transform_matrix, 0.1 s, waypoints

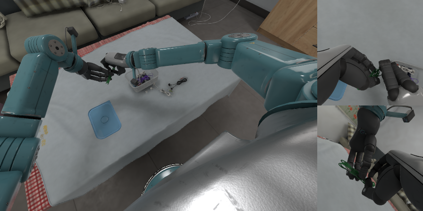R 712 -67 152, 41 32 -86, 69 50 52, 1, tips 17 34 106, 19 56 108, 6 45 63. L 690 -47 153, -25 -76 -60, -47 -45 76, 12, tips 16 -31 125, 21 -61 125, 5 -56 125. Camera 274 -35 565, 36 -25 -90, -56 -83 0
right matrix: -0.592 0.694 0.409 0.712 0.806 0.501 0.316 -0.067 0.015 0.517 -0.856 0.152; gripper: 0.001; thumb: 0.017 0.034 0.106; index: 0.019 0.056 0.108; middle: 0.006 0.045 0.063
left matrix: 0.846 -0.470 -0.252 0.690 -0.474 -0.447 -0.759 -0.047 0.244 0.761 -0.601 0.153; gripper: 0.012; thumb: 0.016 -0.031 0.125; index: 0.021 -0.061 0.125; middle: 0.005 -0.056 0.125

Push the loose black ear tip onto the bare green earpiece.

right matrix: -0.592 0.694 0.410 0.713 0.806 0.502 0.316 -0.067 0.013 0.517 -0.856 0.150; gripper: 0.003; thumb: 0.017 0.033 0.107; index: 0.019 0.057 0.108; middle: 0.006 0.045 0.064
left matrix: 0.846 -0.470 -0.250 0.689 -0.472 -0.443 -0.762 -0.047 0.247 0.763 -0.597 0.154; gripper: 0.000; thumb: 0.016 -0.049 0.120; index: 0.020 -0.045 0.119; middle: 0.004 -0.053 0.124
